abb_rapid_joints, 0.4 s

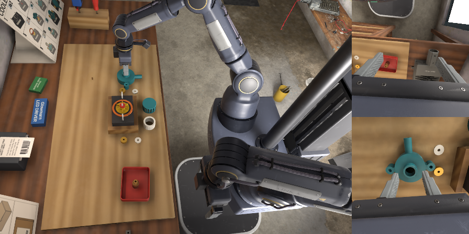R joints 12 37 -15 84 -13 53 -17, 497 -404 90, -1 0 -100, -2 100 0, 47. L joints -27 -9 -8 115 -20 81 23, 297 216 299, 0 0 -100, 0 100 0, 110. Torso joints 514. Base. Camera 491 411 1013, -17 -51 -84, -99 12 12
T_ROB_R: MoveAbsJ [11.9,36.9,-14.7,84.1,-12.5,52.6,-17.1], vmax, fine, tool0;
T_ROB_R: g_MoveTo 47.5;
T_ROB_L: MoveAbsJ [-26.9,-9.3,-8.2,115.2,-20.5,81.4,23.3], vmax, fine, tool0;
T_ROB_L: g_MoveTo 110.0;
Set_torso [513.7];
Set_base [0.0,0.0,0.0];

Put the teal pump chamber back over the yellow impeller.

T_ROB_R: MoveAbsJ [12.1,37.3,-14.7,84.3,-12.5,51.7,-17.1], vmax, fine, tool0;
